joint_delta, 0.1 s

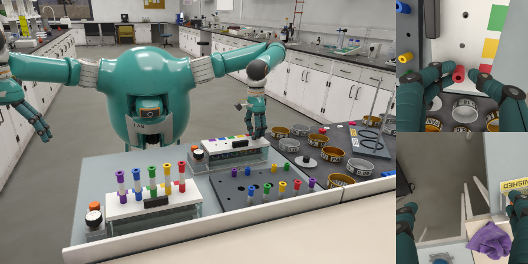R joints 117 76 -66 82 101 -107 -55, 553 -316 237, 1 0 -100, 0 100 0, 126, tips 0 -75 146, 12 74 147, -12 74 147. L joints 126 118 -98 134 -81 82 -128, 353 387 108, 5 3 -100, -98 -21 -5, 17, tips 0 17 145, 12 -17 146, -12 -17 146. Torso joints 389. Camera 1217 45 527, -90 14 -41, 15 99 1

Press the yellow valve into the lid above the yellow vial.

L502500503501503503502502t500502501i500499500m500500501
